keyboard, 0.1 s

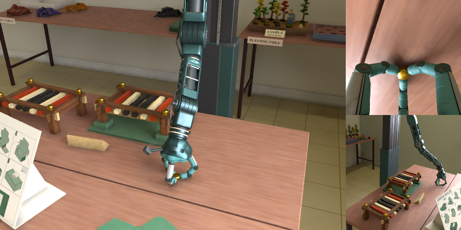R 8 721 904, 0 100 0, 39 0 92, 22, tips 0 -19 135, 16 10 135, -16 9 136. Base. Camera 1466, 0 47 88, 100 0 0

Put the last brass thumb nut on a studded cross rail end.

> x15
